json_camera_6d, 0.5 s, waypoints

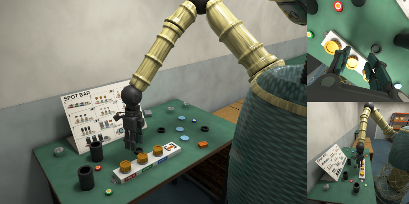R -87 183 1017, 1 91 42, 42 -38 82, 50. Base. Camera 1496, 0 -91 -41
{"arm": {"position": [-0.087, 0.183, 1.017], "rotation": [-0.905, -0.173, 0.388, 0.424, -0.380, 0.822], "gripper": 0.050}, "base": [0.000, 0.000, 0.000]}

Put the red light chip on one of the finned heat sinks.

{"arm": {"position": [-0.237, 0.234, 0.993], "rotation": [-0.644, -0.318, 0.696, 0.765, -0.270, 0.585], "gripper": 0.050}, "base": [0.000, 0.000, 0.000]}
